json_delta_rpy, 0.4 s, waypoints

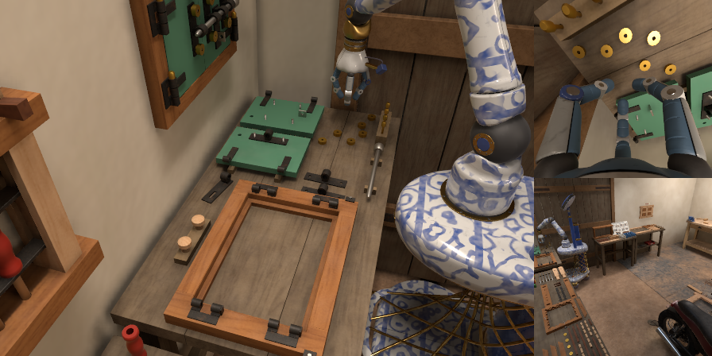R 411 -287 906, 1 0 -100, 81 58 1, 31, tips 0 -23 146, 21 12 146, -20 11 146. Base. Camera 275 882 1557, 24 -73 -64, -95 -30 -1

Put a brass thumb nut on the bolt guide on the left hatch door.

{"arm": {"position": {"x": -61.5, "y": -60.2, "z": -20.0}, "rotation": {"roll": 0.0, "pitch": 1.1, "yaw": 12.6}, "thumb": {"thumb_x": 0.0, "thumb_y": 0.3, "thumb_z": 0.0}, "index": {"index_x": 0.4, "index_y": 0.0, "index_z": 0.0}, "middle": {"middle_x": 0.1, "middle_y": 0.0, "middle_z": 0.0}}, "base": {"forward": -0.1, "left": 0.0, "turn_left": 0.0}}
